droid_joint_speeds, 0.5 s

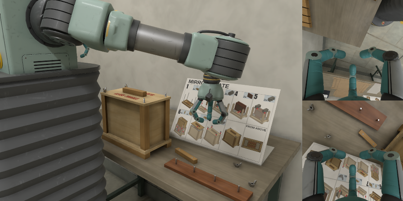R joints 68 52 -76 93 -136 106 100, 505 -327 957, -1 1 -100, 6 100 1, 37, tips 0 -26 133, 23 13 132, -23 13 133. L joints 123 73 -113 110 -118 117 -134, 404 419 1159, 0 0 -100, -66 -75 0, 37, tips 0 27 133, 23 -13 132, -23 -13 132. Torso joints 477. Base. Camera -227 -738 1261, 70 67 -26, 69 -72 -1

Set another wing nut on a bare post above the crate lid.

[-0.25, -0.11, 0.04, -0.84, 0.18, -0.52, -0.68, 0.74, 0.000, 0.000, 0.000, 0.000, 0.000, 0.000, 0.000, 0.000, 0.000, 0.00, 0.00, 0.00, 0.00, 0.00, 0.00, 0.00, 0.74, 0.000, 0.000, 0.000, 0.000, 0.000, 0.000, 0.000, 0.000, 0.000, 0.000, 0.000, 0.000, 0.000]
